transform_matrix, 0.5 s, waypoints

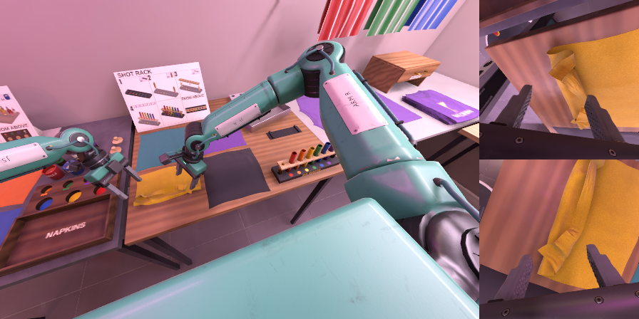R 509 53 900, 0 39 -92, 86 46 20, 70. L 535 241 912, -31 -29 -90, 86 -49 -14, 69. Base. Camera 128 -25 1419, 60 -22 -77, -35 -94 0
right matrix: -0.504 0.863 0.005 0.509 0.795 0.462 0.394 0.053 0.338 0.202 -0.919 0.900; gripper: 0.070
left matrix: 0.406 0.858 -0.314 0.535 0.818 -0.495 -0.295 0.241 -0.408 -0.137 -0.903 0.912; gripper: 0.069
base: 0.000 0.000 0.000

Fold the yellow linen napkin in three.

right matrix: -0.112 0.884 0.453 0.490 0.979 0.021 0.201 0.051 0.168 0.466 -0.869 0.889
left matrix: 0.032 0.999 -0.012 0.526 0.981 -0.034 -0.193 0.243 -0.193 -0.006 -0.981 0.894
